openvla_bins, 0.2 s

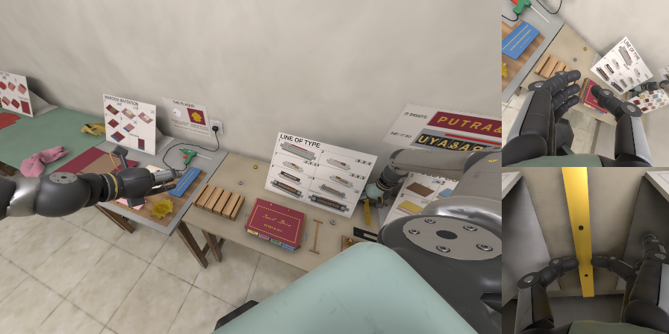R 554 181 849, -1 68 73, -94 -26 24, 16, tips 0 -18 129, 23 88 140, 0 15 130, -23 89 140. L -228 31 515, 43 -7 90, 84 -34 -43, 16, tips 0 18 144, 23 -16 147, 0 -16 147, -23 -16 146. Base. Head -26 46. Camera 755, 0 -69 -72

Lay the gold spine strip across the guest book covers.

132 121 123 127 141 136 2 128 128 128 128 124 130 128 128 128 128 128 128 128 128 128 128 128 128 33 128 128 128 128 128 128 128 128 128 128 128 128 128 128 128 128 128
